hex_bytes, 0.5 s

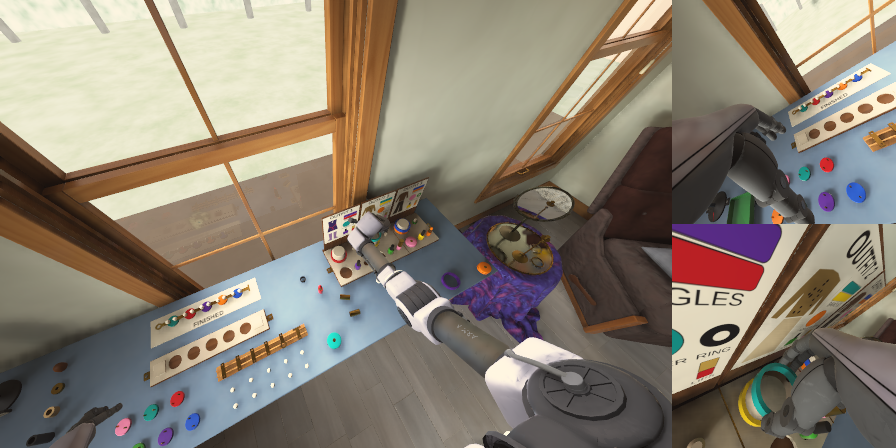R 165 822 550, 0 100 0, 55 0 83, 66, tips 15 6 124, 24 86 125, 5 87 125, -12 43 56, -28 40 51. L -482 670 -92, 0 100 0, 59 0 -81, 96, tips 15 12 123, 26 -105 124, 5 -106 125, -16 -106 122, -40 -102 103. Base. Camera 908, 0 81 59, 100 0 0

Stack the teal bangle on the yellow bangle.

80D80490F810818802781800800800800800800800800800800800800800800800800800800800800800000800800800800800800800800800800800800800800800800800800
